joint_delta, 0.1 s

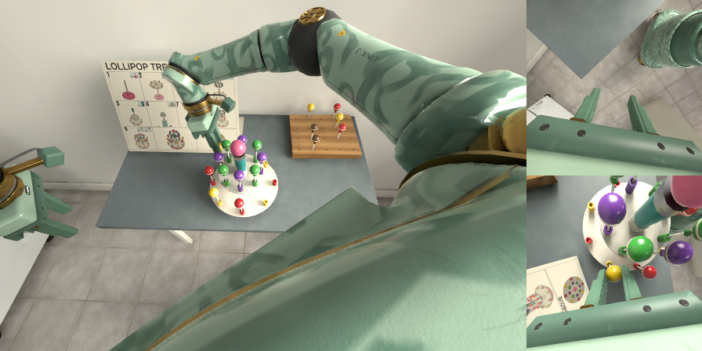R joints 88 17 -108 64 -109 100 -39, 498 -138 153, -27 -6 -96, -78 59 18, 24. L joints 103 47 -111 111 116 -88 -1, 432 220 233, 0 0 -100, -100 -2 0, 48. Torso joints 399. Base. Head -33 60. Camera 103 -36 639, 42 -28 -86, -55 -83 0

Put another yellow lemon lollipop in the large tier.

R491508505506498484505476 L500500500500500500499500 B500500500 E501500
